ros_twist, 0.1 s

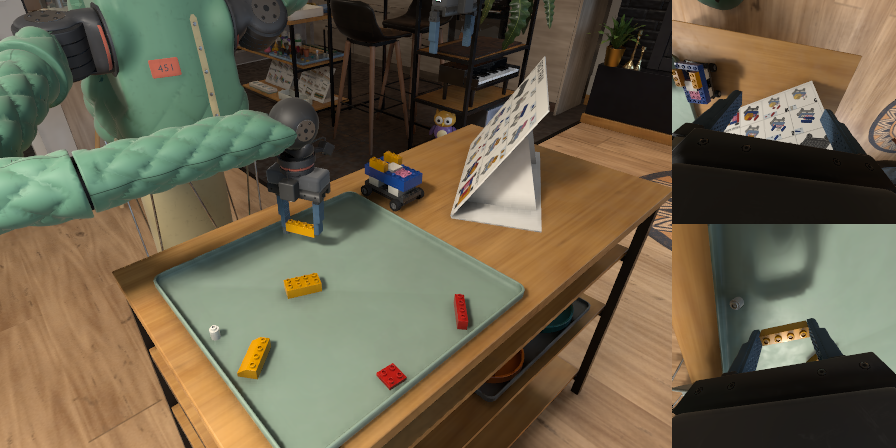R 605 36 69, 0 0 -100, 87 50 0, 63. L 438 601 300, 0 0 -100, 0 100 0, 110. Base. Camera 1260 -322 558, -69 46 -55, 57 82 -3

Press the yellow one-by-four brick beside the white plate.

right_twist: {linear: {x: -0.074, y: 0.172, z: 0.050}, angular: {x: 0.03, y: -0.02, z: 0.69}}
right_gripper: {position: 0.053}
left_twist: {linear: {x: 0.000, y: 0.000, z: 0.000}, angular: {x: 0.00, y: 0.00, z: 0.00}}
left_gripper: {position: 0.110}
cmd_vel: {linear: {x: 0.000, y: 0.000}, angular: {z: 0.00}}
